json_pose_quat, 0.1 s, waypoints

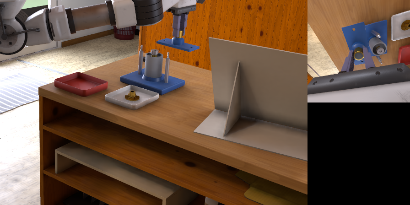R 835 139 180, -1 0 -100, -90 -44 1, 25. Base. Camera -37 -1320 608, 44 81 -38, 89 -45 7
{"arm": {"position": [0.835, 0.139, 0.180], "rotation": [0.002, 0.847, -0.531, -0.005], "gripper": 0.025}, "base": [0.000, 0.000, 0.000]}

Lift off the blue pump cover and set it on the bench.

{"arm": {"position": [0.873, 0.136, 0.131], "rotation": [0.000, 0.850, -0.527, -0.006], "gripper": 0.013}}
